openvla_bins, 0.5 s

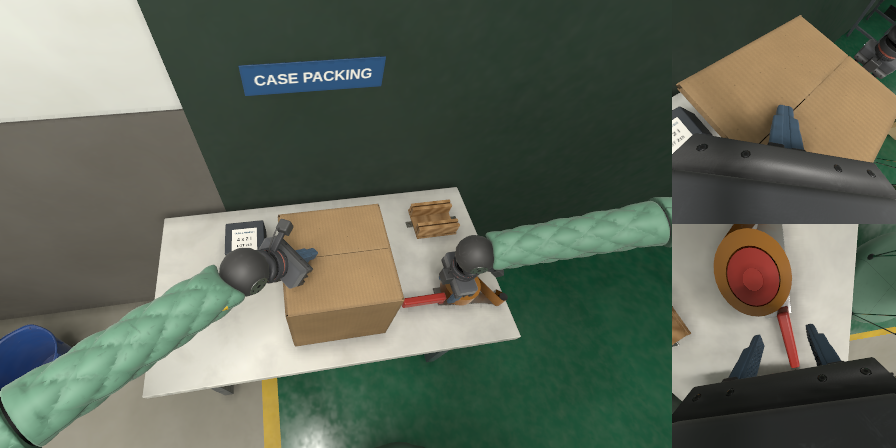R 313 179 969, -3 53 85, 17 84 -52, 60. L -58 70 804, 52 -8 85, 69 62 -36, 0. Camera 1014, 3 -53 -85

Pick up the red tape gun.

127 137 142 127 128 128 131 128 128 128 128 128 128 0
